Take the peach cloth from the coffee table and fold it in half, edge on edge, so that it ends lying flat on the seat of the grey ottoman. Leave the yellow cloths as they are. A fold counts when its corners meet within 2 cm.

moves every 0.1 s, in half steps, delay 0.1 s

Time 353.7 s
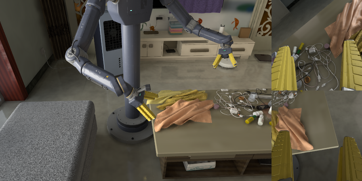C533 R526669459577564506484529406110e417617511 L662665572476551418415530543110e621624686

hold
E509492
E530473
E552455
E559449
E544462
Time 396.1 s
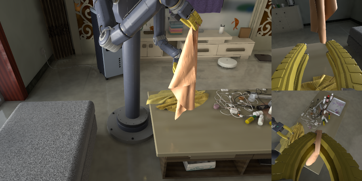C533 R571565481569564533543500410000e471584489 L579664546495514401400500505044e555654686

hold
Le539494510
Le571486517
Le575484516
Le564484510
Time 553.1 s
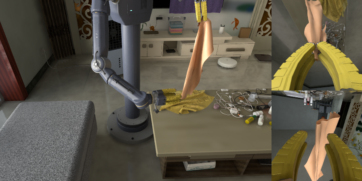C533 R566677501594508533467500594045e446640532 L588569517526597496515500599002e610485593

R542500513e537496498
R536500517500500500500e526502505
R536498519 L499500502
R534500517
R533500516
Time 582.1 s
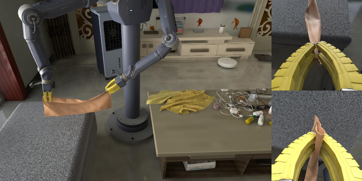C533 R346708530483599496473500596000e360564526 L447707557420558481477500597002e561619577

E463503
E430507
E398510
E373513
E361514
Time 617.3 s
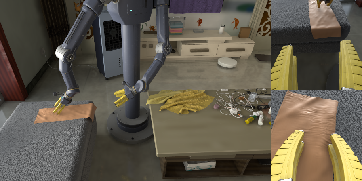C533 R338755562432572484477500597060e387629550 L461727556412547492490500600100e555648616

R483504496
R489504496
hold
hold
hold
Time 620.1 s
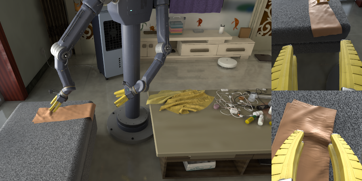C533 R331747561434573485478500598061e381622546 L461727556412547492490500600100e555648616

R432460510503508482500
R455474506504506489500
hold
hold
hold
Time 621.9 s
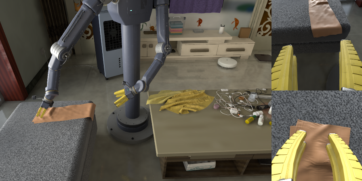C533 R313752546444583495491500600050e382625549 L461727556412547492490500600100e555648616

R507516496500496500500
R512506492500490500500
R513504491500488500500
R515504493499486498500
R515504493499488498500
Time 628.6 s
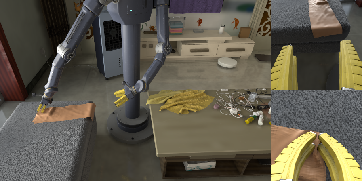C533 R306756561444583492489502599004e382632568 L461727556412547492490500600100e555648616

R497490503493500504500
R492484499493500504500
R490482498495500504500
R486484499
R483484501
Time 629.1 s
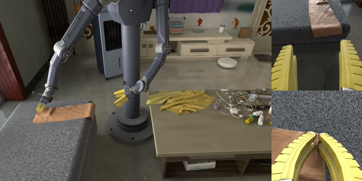C533 R304753561442581489489506599004e378628566 L461727556412547492490500600100e555648616

R481484503
R482486500
R487490500
R496496501500500500495
hold
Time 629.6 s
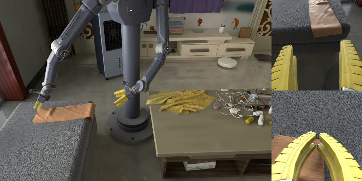C533 R300749561442581488489506599004e375625565 L461727556412547492491500600100e555648616

hold
hold
hold
hold
hold
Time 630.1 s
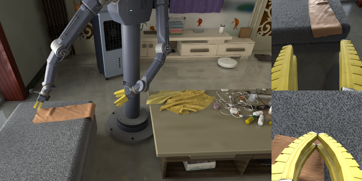C533 R300749561442581488489506599000e375625565 L461727556412547492491500600100e555648616

hold
hold
hold
R513492494502500496540
R528486490505500493540
R531480484506500492540
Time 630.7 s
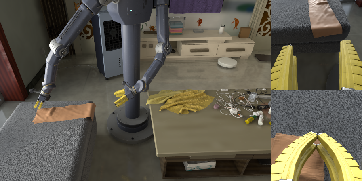C533 R302748561444582489489506599000e374623563 L461727556412547492490500600100e555648616

R532480488508500491540
R530480485508500491540
R529484488506500492540
R518490493503500495540
R506496498502500496540
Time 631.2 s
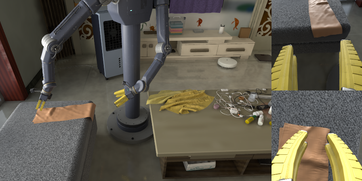C533 R311743558450586494489500599051e369612551 L461727556412547492490500600100e555648616

R502500499502500499537
hold
hold
hold
R495514528506502500489
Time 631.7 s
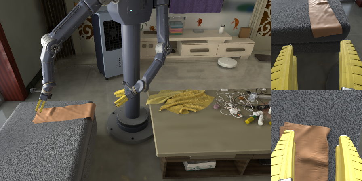C533 R311743557450587495489500599096e368611549 L461727556412547492490500600100e555648616

R491526557513502500500
R489530570517502501500
R488528563515504503500
R492528543510502502500
R497526521506500500500
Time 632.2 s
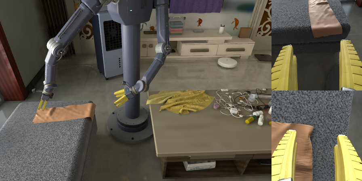C533 R308750572450586506491488599085e373620556 L461727556412547492491500600100e555648616

R496524508
R500522500
R502514487
R506506474
R508506469
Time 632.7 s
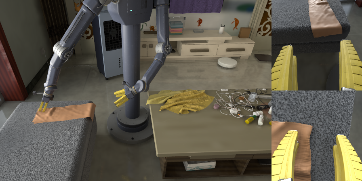C533 R308755571450586506491487599083e379628563 L461727556412547492491500600100e555648616

R508504469
R508504472
R507504471
R508504472
R509504471
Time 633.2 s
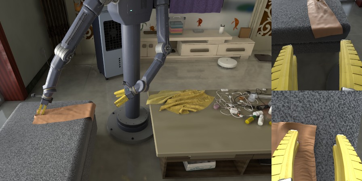C533 R309755562450586506491488599083e382629559 L461727556412547492490500600100e555648616

R509502471
R509502471
R509504474
R509504474
R509502471
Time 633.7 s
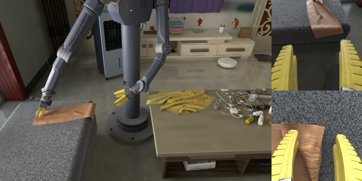C533 R310755554450586506491488599083e386631557 L461727556412547492490500600100e555648616

R509502471
R508502472
R508502475
R507502486
hold
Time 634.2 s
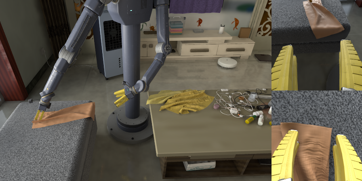C533 R311755546450586506491488599083e388633557 L461727556412547492490500600100e555648616

hold
hold
hold
R504502499501500502481
R503504495
R503504495500500500500
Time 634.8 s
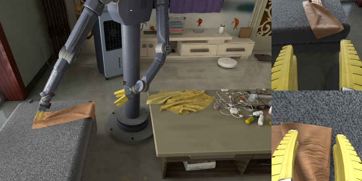C533 R311755545450586505491489599083e388633556 L461727556412547492491500600100e555648616

R504502499498500501500
R504502499
R503502503503502500500
R502506509499502498500
R501508507493500498500
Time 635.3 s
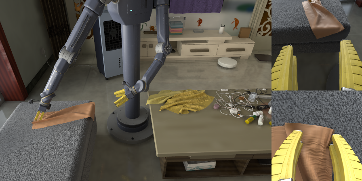C533 R312755543450586503491492599067e389633556 L461727556412547492490500600100e555648616

R502508506489500499500
R502508506490500501500
hold
hold
hold
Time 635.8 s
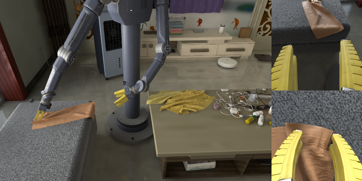C533 R312756543450587495491500600066e386632558 L461727556412547492491500600100e555648616

R501506504500500500490
R501506504500500500490
R502504506500502500490
hold
hold
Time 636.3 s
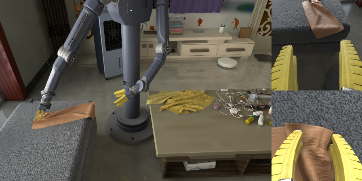C533 R312756543451587495491500600066e386632558 L461727556412547492490500600100e555648616

R503506503500500500493
hold
R502506506
hold
hold
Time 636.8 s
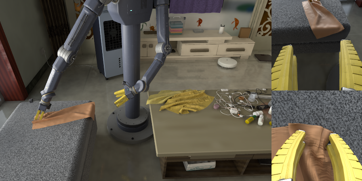C533 R312756543451587495491500600054e386633559 L461727556412547492490500600100e555648616

R504506507500500500490
R503506510
R502506514501500502490
R501504517501500502490
R503504519500500500490
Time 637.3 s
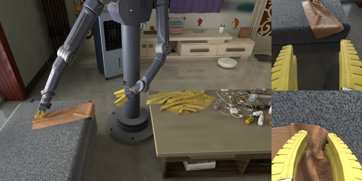C533 R312756543451587495491500600040e386632559 L461727556412547492490500600100e555648616

R502506521500502500490
R502506521501502502490
R502506521503500500490
R501506520502500499490
R501504520500500500490
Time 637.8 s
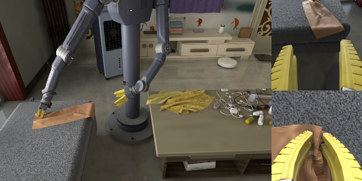C533 R311756546450587495491501600019e385631558 L461727556412547492490500600100e555648616

R503504519500500500493
R503504516502500499495
R502504512
hold
hold
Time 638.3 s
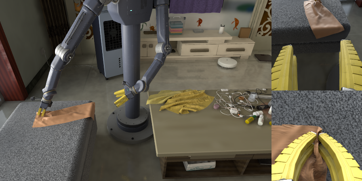C533 R311756549451587495491501600001e383630559 L461727556412547492491500600100e555648616

hold
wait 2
R498492510501500502500
R498482513
R492478512498500501500
R492480515493502501500
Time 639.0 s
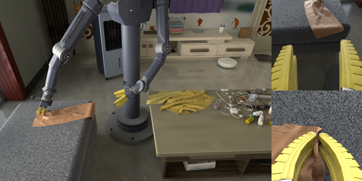C533 R311754551450587495491501600001e381627556 L461727556412547492491500600100e555648616

R488484523487502500500
R487486524483500501500
R484486527481500503500
R485488529480500501500
R485488531480500501500
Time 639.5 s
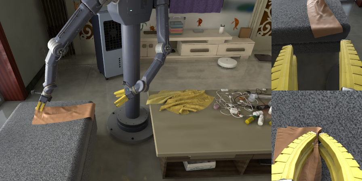C533 R307750558449584484492514599001e373621560 L461727556412547492491500600100e555648616

R486488530481500503500
R491492518488500502500
hold
hold
hold
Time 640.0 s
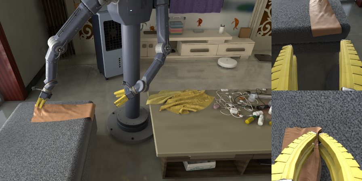C533 R305748562448581475492525597001e369621567 L461727556412547492490500600100e555648616

hold
hold
hold
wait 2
R488500505
R474498509
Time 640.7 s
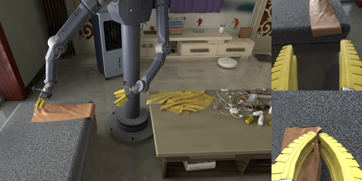C533 R305748562448581475492524597001e370621567 L461727556412547492490500600100e555648616

R468496512
R469496510
R472494510500500503500
R473492512500500506500
R472488510500500506500
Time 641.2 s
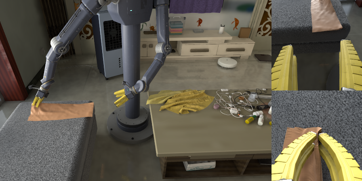C533 R297746565447581475491524597001e371624574 L461727556412547492491500600100e555648616

R473486512500502506500
R472484510499502508500
R477486509499502508500
R485492504
hold
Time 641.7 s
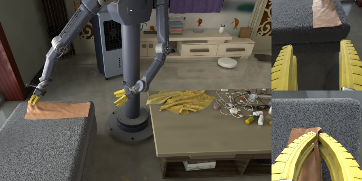C533 R290743568442577475491524597001e371625578 L461727556412547492491500600100e555648616

R500500500
hold
hold
R493500498505498503500
R488498495511496504500
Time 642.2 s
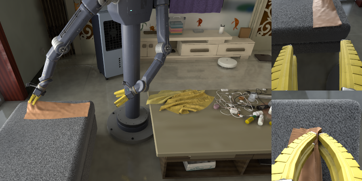C533 R289743568441577476491524597001e371625578 L461727556412547492490500600100e555648616

R486498493514496504500
R486498493512496505500
R493502498508498504500
hold
hold
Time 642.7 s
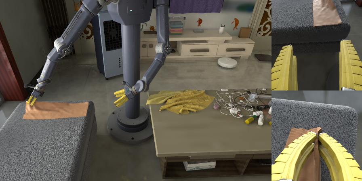C533 R286742567439577481487514598001e374628579 L461727556412547492491500600100e555648616

hold
R503502519500500500540
R503506537500500500540
R503508544500500500540
R504506541500500500540
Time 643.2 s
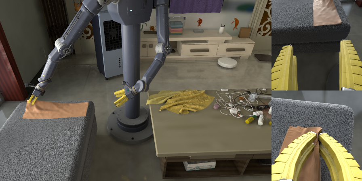C533 R287743572439577482488514598008e375628582 L461727556412547492491500600100e555648616

R501502526498500501540
R501502510500500500540
R500500500500500500529
hold
hold
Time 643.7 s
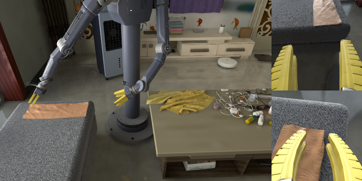C533 R287744576439577481487514598056e376630587 L461727556412547492490500600100e555648616

hold
hold
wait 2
R512502487504500502479
R525502471505498503500
R530500461507498505500
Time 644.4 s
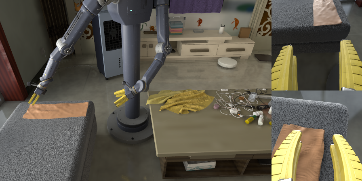C533 R288744576439577482487513598071e374628583 L461727556412547492491500600100e555648616

R537500460510498505500
R544500450512498505500
R549502443512498505500
R548500446512498505500
R533500462508498504500
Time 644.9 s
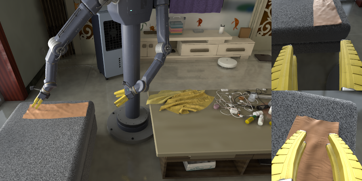C533 R299744563435575487485504599050e371621563 L461727556412547492490500600100e555648616

R513500484
hold
R500500500500500500500
hold
R500502500500500500509
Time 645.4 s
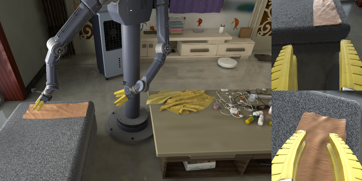C533 R303744559434574489484500599050e372619558 L461727556412547492490500600100e555648616

R505518503500504494500
R512540514502508487500
R510544515501508489500
R508534509500504494500
R501526504502502499500
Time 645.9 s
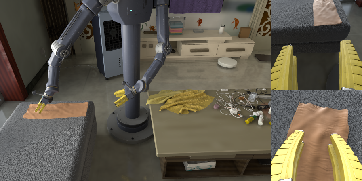C533 R305752561439579493489500599060e376626562 L461727556412547492491500600100e555648616

R501524502
R503516503
R501506507498502501500
R500504513500504500500
R501504517500504500500
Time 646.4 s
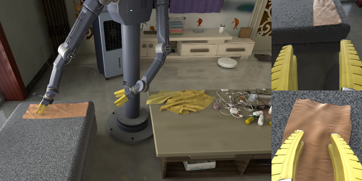C533 R305755561439579494490500599059e383634570 L461727556412547492490500600100e555648616

R501504520500504500500
R501504520
R501504517502504499500
R503504519
R500492516501502504500
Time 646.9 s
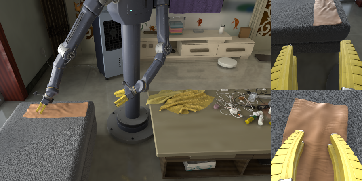C533 R304755565439579496493500600059e383633571 L461727556412547492491500600100e555648616

R502474509501500507500e464458452
R500456500499496508500e454442439
R500450497499494508500
R502462499500496506500
hold
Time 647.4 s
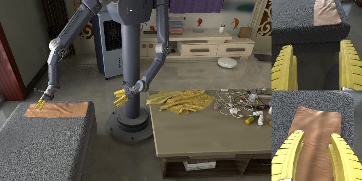C533 R305746566434575494491500600060e374623561 L461727556412547492490500600100e555648616

R498496501
hold
R500500500
R510490481505498503540
R527466448516490507500
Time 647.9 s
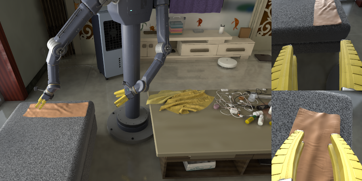C533 R305745566433574494490499600060e372620559 L461727556412547492491500600100e555648616

R536450425526486509500
R539452419529486509500
R539460417532486510500
R540472414533488508500
R541482413534490506500
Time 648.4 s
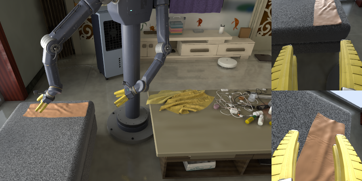C533 R315734546428569503479474594088e373609539 L461727556412547492490500600100e555648616

R540488411534488506500
R540492411534488506500
R541496410534488506500
R540494408534488506500
R541494413535488504500
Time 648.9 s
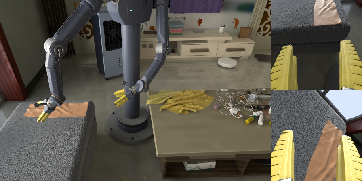C533 R326731522423562516472445579100e382609528 L461727556412547492490500600100e555648616

R531496432528492505500
R515498469513496502500
hold
hold
hold
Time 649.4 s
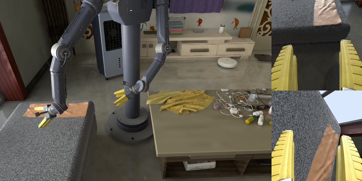C533 R332730510421557521470433567100e392615525 L461727556412547492491500600100e555648616

hold
hold
hold
hold
hold
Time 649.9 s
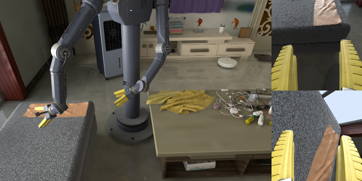C533 R332730510421557521469433568100e391615525 L461727556412547492490500600100e555648616

hold
hold
hold
hold
hold
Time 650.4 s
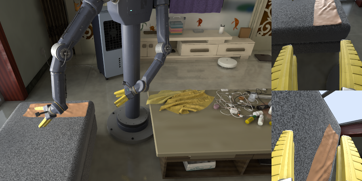C533 R332730510421557521469433568100e391615525 L461727556412547492490500600100e555648616

done
